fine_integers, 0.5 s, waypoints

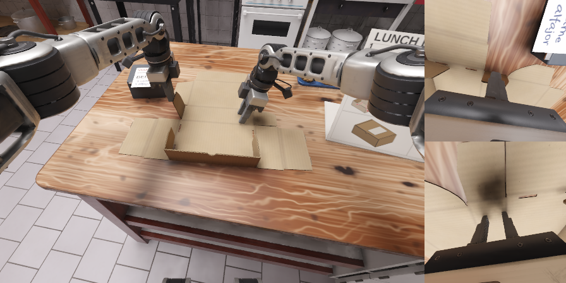R 585 -98 17, 0 27 -96, -100 -1 0, 30. L 612 130 71, -1 -9 -100, 99 -11 0, 0. Base. Head 0 52. Camera 113 1 473, 62 0 -78, 0 -100 0
58514,-9799,1662,-20867,20677,2803,2971,61234,12970,7111,22919,20512,-1035,0,0,0,0,-3,9005

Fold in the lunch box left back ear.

58467,-10016,290,-20867,20708,2755,2974,60956,9015,5623,22263,19920,-2292,0,1,6,8,-7,8985
